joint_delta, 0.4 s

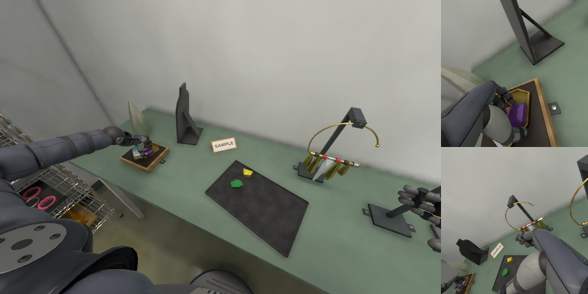R joints -33 45 65 142 -72 64 -115, 334 -279 355, 20 94 -28, 95 -26 -16, 96, tips 15 -12 123, 21 106 124, 4 106 125, -13 107 122, -28 104 102. L joints 54 84 -76 89 68 -34 29, 513 552 66, 0 0 -100, -98 -20 0, 31, tips 15 -15 125, 15 -78 126, 7 -44 67, -10 -41 60, -22 -41 54. Torso joints 834. Base. Camera 128 26 619, 68 22 -70, 31 -95 0

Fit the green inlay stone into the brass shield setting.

Rt500500500 L498503500505497501504500t500500499i500500500m500500506r500500504l500500504
